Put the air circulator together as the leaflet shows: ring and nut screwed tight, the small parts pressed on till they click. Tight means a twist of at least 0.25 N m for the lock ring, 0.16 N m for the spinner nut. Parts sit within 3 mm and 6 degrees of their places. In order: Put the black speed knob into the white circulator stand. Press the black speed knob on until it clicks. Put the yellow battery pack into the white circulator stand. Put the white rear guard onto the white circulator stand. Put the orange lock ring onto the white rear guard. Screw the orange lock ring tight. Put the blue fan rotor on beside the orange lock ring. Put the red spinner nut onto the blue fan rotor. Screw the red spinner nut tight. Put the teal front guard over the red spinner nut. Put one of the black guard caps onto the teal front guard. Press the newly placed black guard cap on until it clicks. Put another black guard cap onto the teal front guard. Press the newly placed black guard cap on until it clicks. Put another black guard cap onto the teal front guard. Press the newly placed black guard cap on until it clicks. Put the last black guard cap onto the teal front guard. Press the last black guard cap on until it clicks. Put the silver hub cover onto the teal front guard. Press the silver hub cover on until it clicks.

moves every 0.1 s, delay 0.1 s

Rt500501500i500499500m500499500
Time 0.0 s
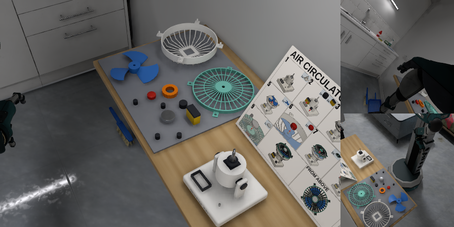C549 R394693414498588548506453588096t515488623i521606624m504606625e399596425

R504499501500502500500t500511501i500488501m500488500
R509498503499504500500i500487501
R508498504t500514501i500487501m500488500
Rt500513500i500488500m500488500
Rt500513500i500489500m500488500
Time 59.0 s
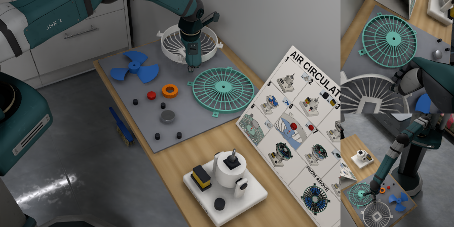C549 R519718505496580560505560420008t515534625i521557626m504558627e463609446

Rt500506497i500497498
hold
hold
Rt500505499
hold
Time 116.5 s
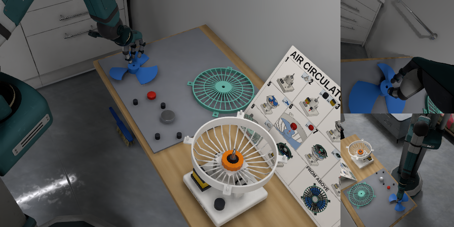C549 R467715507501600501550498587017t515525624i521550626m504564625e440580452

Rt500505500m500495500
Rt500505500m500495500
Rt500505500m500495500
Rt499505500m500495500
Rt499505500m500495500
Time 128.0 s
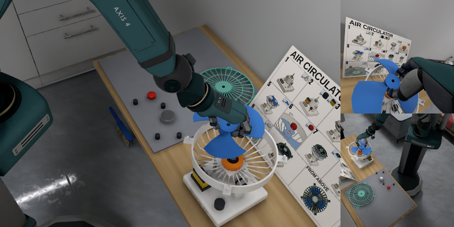C549 R534673389508598520595498470033t515521624i521573625m504567625e451550386

R508508483
Rt500514497m500498500
Rt500510498i500492498m500499500
R500500499
R500500499500500500500
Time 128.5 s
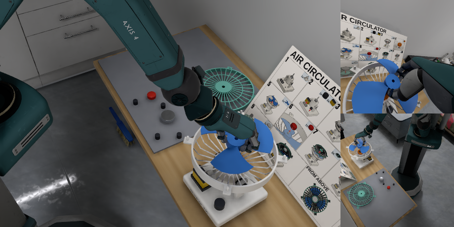C549 R537676383509598520594498466034t514521624i521573625m504567625e455553383

hold
hold
hold
R501505501499498500500
R502510502497497500500
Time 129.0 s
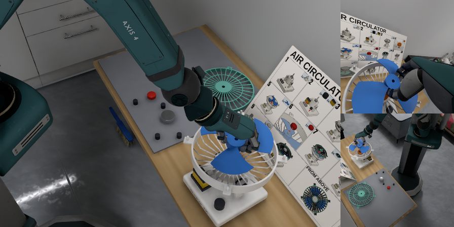C549 R537676383509598520594498466034t514521624i521573625m504567625e455553383

R501512501498497500500
R500512501
R500510500
R500510500
R500510500
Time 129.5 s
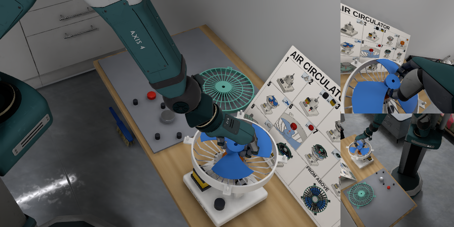C549 R537682383509598517595497469034t514521624i521573625m504567625e459556383

R500510500
R500510500
R500510500
R500509500
R500508500t502511498
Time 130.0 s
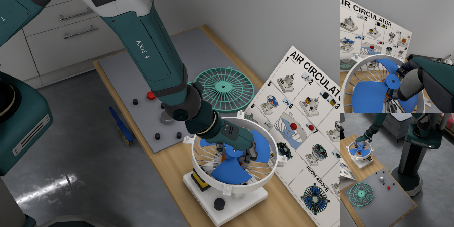C549 R537688383508598517595497469034t514521624i521573625m504567625e463560382

R500505500
hold
hold
hold
Rt501505499i500496499m500499500
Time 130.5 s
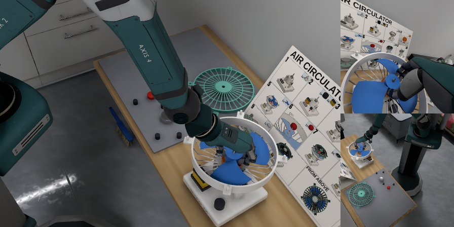C549 R537690383509598517595497469034t515521624i521573625m504567625e464561382

Rt499500500i500499500m500499500
Rt500498500i500502500m500502500
Rt500496500i500504500m500505500
Rt501491500i500510500m500514500
hold
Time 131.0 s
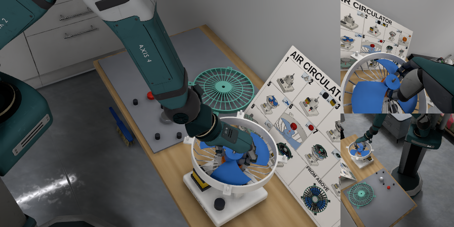C549 R537690383509598517595497469038t514518624i521575625m504569625e464561382

Rt501496500i500504500
hold
Rt500501500
hold
hold
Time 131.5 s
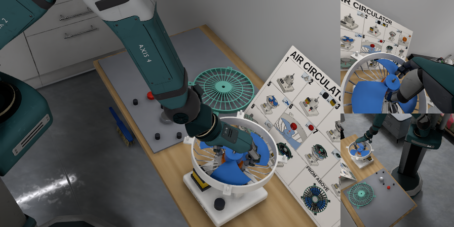C549 R537690383509598517595497469054t515512624i521582625m504581625e464561382

hold
hold
hold
hold
R499492500t500505500i500495500m500495500
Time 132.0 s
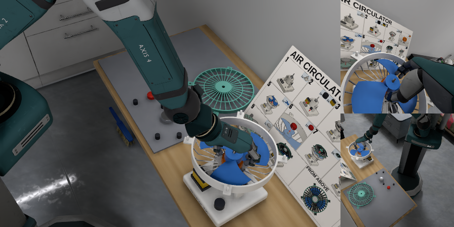C549 R537690383509598517595497469054t515512624i521582625m504581625e464561382

R498483501
R495473506499498500500i500498500m500499500
R491470514498495500500t501515498i500491499m500496499
R484479527496490501500t500505500i500496500m500498500
R477492537495485501500t501513498i500491499m500494499
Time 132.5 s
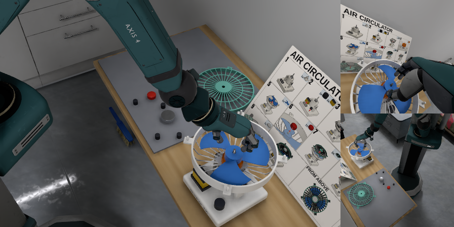C549 R534678387508598516597496475038t516522624i521574625m504576625e457554384

R474499542494483500500t499493501i500504501m500501501
R474500543495483500500
R474501542495483500500
R475503542495483500500t500496500i500502500m500501500
R475511542495483500500
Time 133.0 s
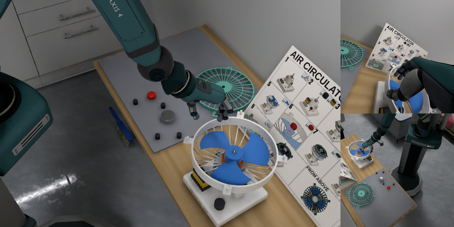C549 R521678408505600507600495505043t515518624i521576626m504576626e450549392

R475518541495483500500
R475524540495483499500
R476525540496483499500
R475526540496483499500
R475526540496483499500
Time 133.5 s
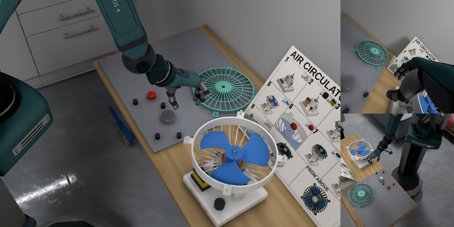C549 R510687426505600499594496534044t515518624i521576625m504576625e453553403

R475526539496483498500
R475525538496483498500
R475526538496482498500
R475526538496482498500
R475525538496483498500
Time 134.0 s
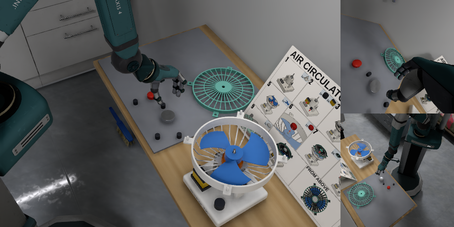C549 R496702447510599492576497565044t515518624i521576625m504576625e457563419

R474525538497483498500
R475525538497483497500
R475524535497484497500
R480519529498487498500
R486513520498491499500
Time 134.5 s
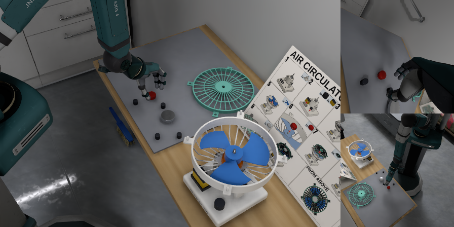C549 R484715465517598490553500585044t515518624i521576625m504576625e456575436

R492507511499495499500
hold
hold
hold
hold
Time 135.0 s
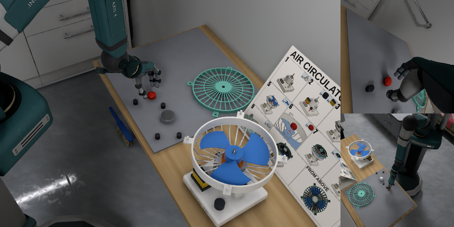C549 R482718469519598490547500588044t515518624i521576625m504576625e454578440

hold
hold
R501505504
R502512508500499500500
R501515508
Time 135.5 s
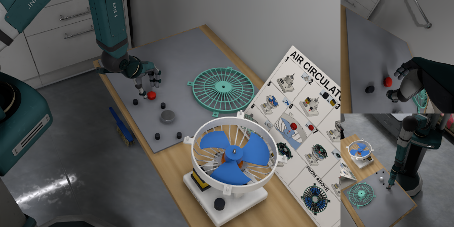C549 R482719470519598490547500588044t515518624i521576625m504576625e454579441

R501515505
R500513503
R499511501
R500506501
R500503500500500500500
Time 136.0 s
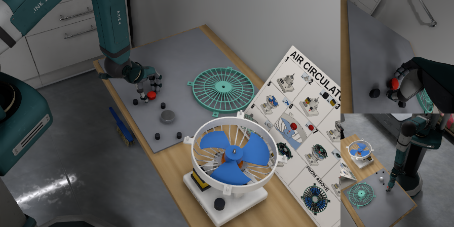C549 R482727472519598490546500589044t515518624i521576625m504576625e456586444

hold
hold
Rt500512500i500488500m500488500
Rt501510499i500494499m500497499
Rt502524495i499484497m500492498
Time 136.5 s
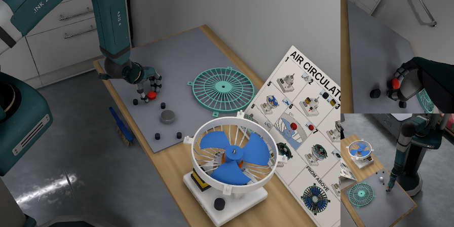C549 R482727472519598490546500589035t515522624i521573626m504571626e456587444

Rt504535486i499475491m501488495
Rt503532486
Rt502526489i500481494m501486496
Rt502521490i500487495
Rt502513495i499489496m500495499
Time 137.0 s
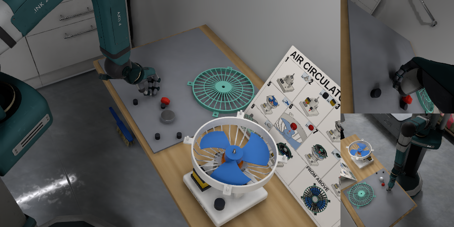C549 R482727472519598490546500589000t516548617i521556622m505558621e456587444

Rt499481508i500508504m499508505
Rt499481507
hold
hold
Ri500504501
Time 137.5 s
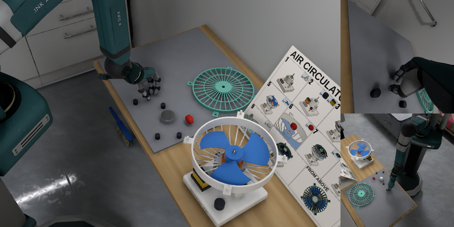C549 R482727472519598490546500589016t515531624i521561625m504564625e456587444

Ri500504501
Ri500505501
Ri500505501
Ri500505501
Ri500505501
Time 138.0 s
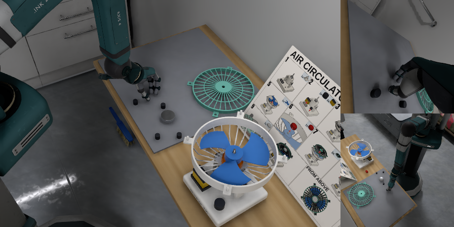C549 R482727472519598490546500589019t515530624i521563625m504565626e456587444

hold
hold
hold
hold
R501490500t500496500i501508500m500503499
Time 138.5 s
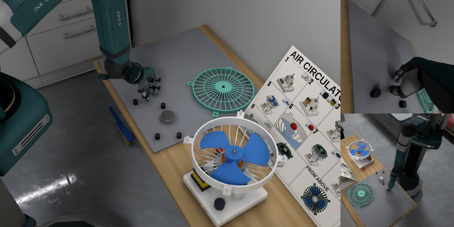C549 R482727472519598490546500589020t515530624i521564625m504565626e456587444

R501480499t500489500i501517500m500511500
R505472493500501499500i500510499
R509470487501501497500t500492500i500504500
R515480480501502495500
R519493474500503494500i500498500
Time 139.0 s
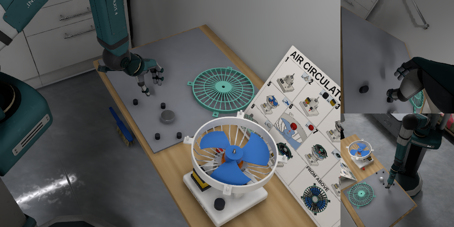C549 R485715469522597491547497588042t515519624i521577625m504575626e454577439

R522500472500503493500
R522500471500503492500
R521500471500503492500
R521500471500503492500
R522500471499504492500
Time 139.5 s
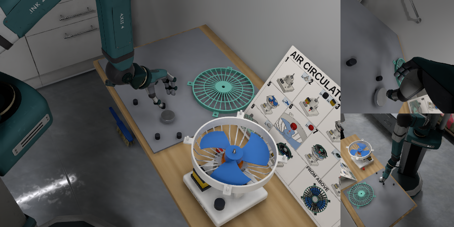C549 R495714456533594489551492585042t515518624i521575625m504575626e461578431

R522501471499504492500
R521501471498504492500
R521500471498504492500
R521500471498504492500
R522501471497504492500
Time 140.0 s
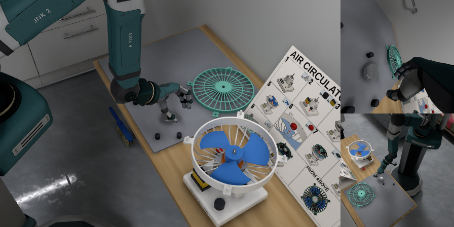C549 R507714439546587484556485582042t515518624i521575625m504575626e469582423

R523502470497505494500
R523503469498506495500
R522504470499507497500
R521505473500507499500
R518505477500506500500
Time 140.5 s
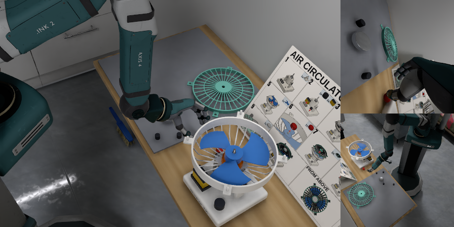C549 R519715423551582476563483576042t515518624i521575625m504575626e476586413

R514504481500505500500
R508502489
R502501496
hold
hold
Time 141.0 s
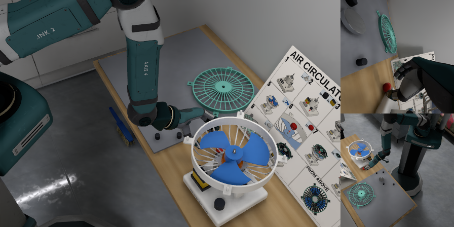C549 R524717417550582473567483572042t515518624i521575625m504575626e479588408

R500500499500500500500
hold
hold
hold
R508505499501501501500t500503500i500499500m500498500
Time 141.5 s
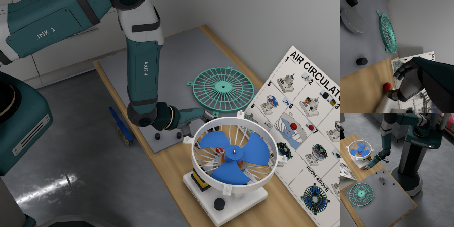C549 R524717417550582473567483572042t515518624i521575625m504575626e479588407

R517511498502503502500t500511499i500494500m500496499
R520515496502504502500t500504500i500498500m500498500
R518515496502503501500t501512498i499492499m500495499
R512513496501502501500t500496500i500501500m501500500
R508512496m500501500
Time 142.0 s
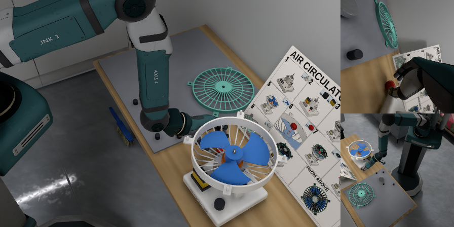C549 R532723415547584473571483568028t516528623i521570625m504571625e481593406

R506511496500501500500t499493501
R505510497
R503506498
hold
hold
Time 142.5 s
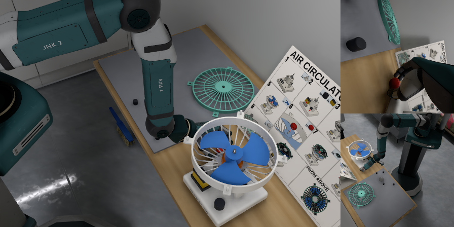C549 R534728414546584472572483567036t515521624i521572625m504573625e483599405

hold
Rt500505500i500496500m500495500
hold
Rt500505500i500496500m500495500
Rt500504500i500496500m500495500
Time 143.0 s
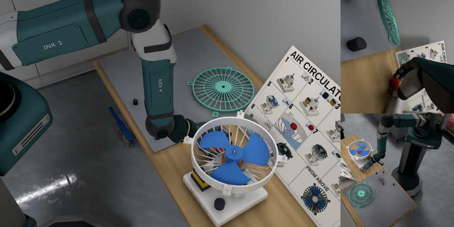C549 R534728414546584472572483567030t515524624i521570625m504570625e483599405

Rt500504500i500496500m500495500
Ri500496500m500495500
Rt500504500i500495500m500495500
Rt500499500i500501500m500495500
Rm500495500
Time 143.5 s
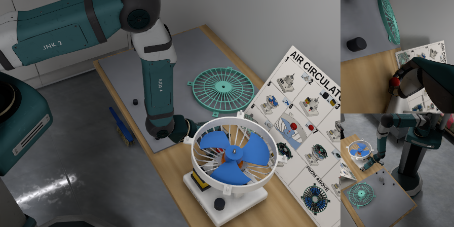C549 R534728414546584472572483567020t515528625i521565626m504562625e483599405

Rm500495500
Rt500502500i500499500m500499500
Rt501507499i500496499m500500499
Rt501511498i500494499m500499499
R499497503t500509498
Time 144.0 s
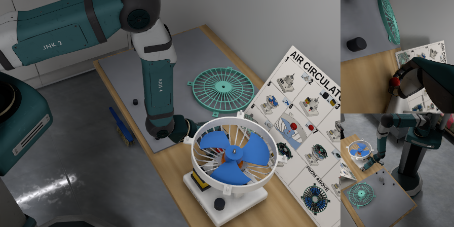C549 R534728414546584472572483567018t515529624i521565625m504559625e483599405

R496493507500499500500i499495499m501497499
R493489512501498501500m501496498
R489488518502497502500
R487489522503497503500i500495499
R487490523503498504500
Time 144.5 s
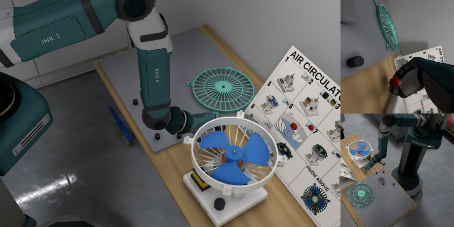C549 R531724420545586475570483569017t515530624i521564625m504559625e481594408

R489493521503499506500
R491495517503500508500
R493497514503502510500
R495498512503503511500
R496499511503504511500
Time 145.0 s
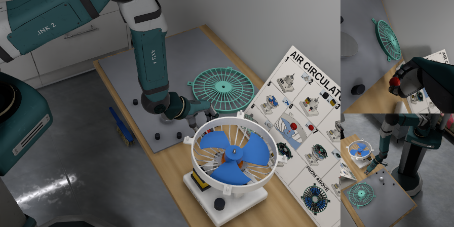C549 R525721429533592480573489568017t515530624i521564625m504559625e477588413

R496499511502504511500
R496500511502504511500
R496499511502504510500
R496499511501504510500
R496500511501504510500
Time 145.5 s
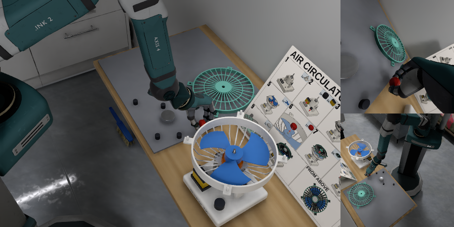C549 R523721435513598482579501562017t515530624i521564625m504559625e474584415

R496500510501505510500
R496500510501505510500m500497500
R495500511500505511500
R496499511500505510500
R496499511500505510500
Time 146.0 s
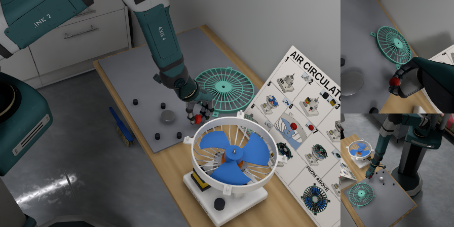C549 R519721440492598483582516555017t515530624i521564625m504559626e473583417

R496500511499505510500
R496501511499506510500
R496501510499506509500
R496502510499505509500
R496506509498504508500
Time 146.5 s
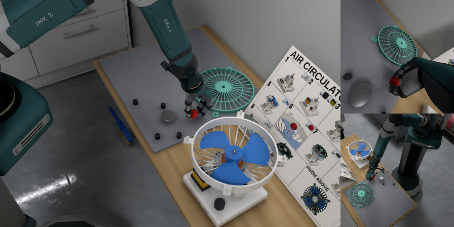C549 R517721446474595483583531546017t515530624i521564625m504559626e472584420

R497509506499503505500
R499511503500502502500
R500508501
R500504500
hold
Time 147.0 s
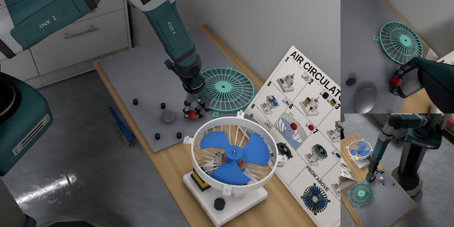C549 R516725448467593483583537542017t515530624i521564625m504559626e473588422

hold
hold
R500500500500500499500t500504499i500498499m500498499
R500500500501500498500t500501500i500499500m500499500
R500500500502500496500t500498500i500502500m500502500
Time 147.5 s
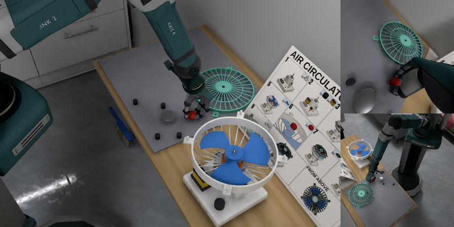C549 R516726448468593483583536542017t515529624i521564625m504559626e473589422

R500500500503500494500t500496500i500504500m500505500
R500500500504500492500t500490500i500511500m500515500
R500501500505500491500t500485500i500517500m500520499
R500501500505500491500t500489500i500517500
R501501500505500491500i499516500
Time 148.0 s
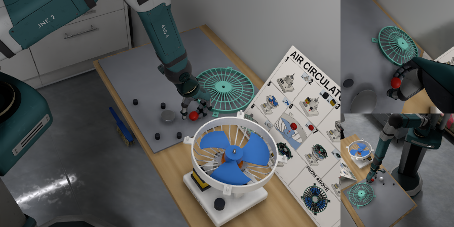C549 R516726448480598490587522544041t515518625i521574625m504575625e473587422

R501502500505500491500i499512500
R501503500504500491500i499508499m500500501
R500502499504500491500
R500501499504500492500i500497500m500499500
R500501500503500495500i501492501
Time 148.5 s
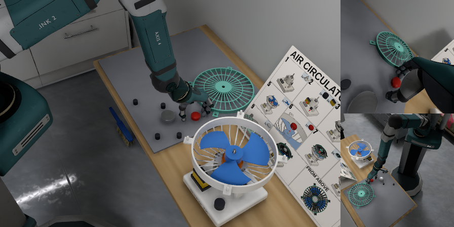C549 R517726449497600498589504545055t515514625i520588624m504580626e473588422

Ri501492501
hold
Ri500498500
hold
hold
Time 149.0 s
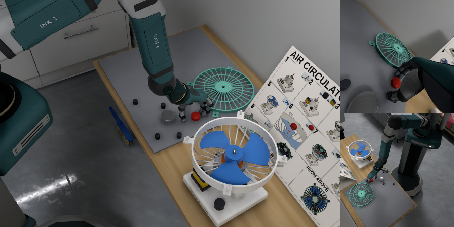C549 R517727449500600500589500545051t515514625i521580625m504579625e473589422

hold
hold
R501500500499499499500t500505500i500495500m500495500
R502500500498497498500
R502500500498496498500i500495500
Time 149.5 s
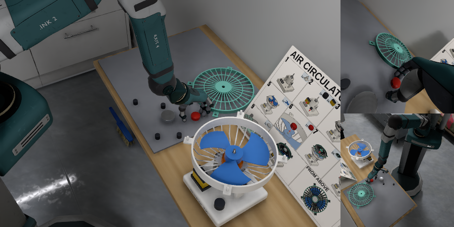C549 R517727449501600499589500546046t515516625i521578625m504577625e473589422

R502500501497496498500t501509499i500495500m500498500
R502500501497496499500t500501500i500499500m500500501
R501501500498496499500m500500501
R501500500499498499500m499500500
Rm500500499
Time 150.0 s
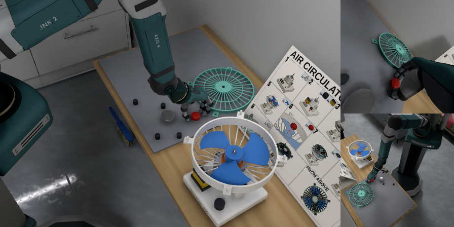C549 R519727449504600495585500553038t515521624i521574625m504575626e473589423

hold
hold
Rt500506500i500495500m500495500
Rm500496500
Ri500495500m500496500
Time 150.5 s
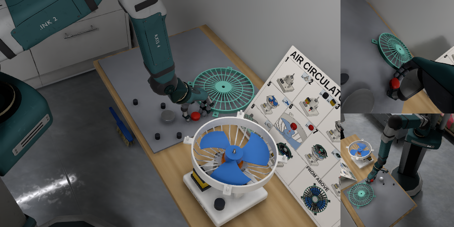C549 R519727449504600495585500553035t515522625i521572625m504572625e473589423

Rt500505500i500495500m500495500
Rt500505500i500495500
Rt500505500i500495500m500496500
Rt500500499i500500499m500495500
Rt500503499i500498499m500499500
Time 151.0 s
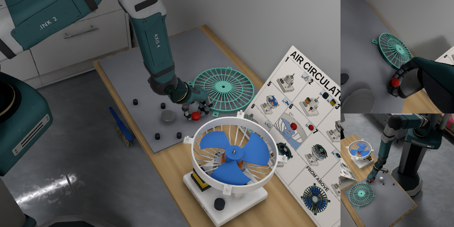C549 R519727449504600495585500553025t515527625i521566626m504567625e473589423

Rt500507498i500496499
Rt501512497i500493499m500499499
Rt501513497m500497499
Ri499493498
Rt501511498
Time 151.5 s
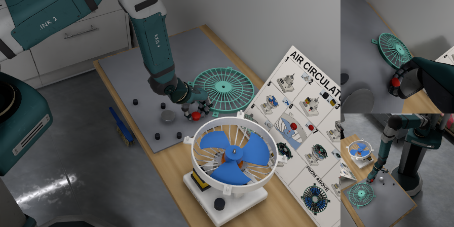C549 R519727449504600495585500553023t515528624i522566625m504567625e473589423

Rt501510498
hold
R500495500
R500485500
R501473496500501500500
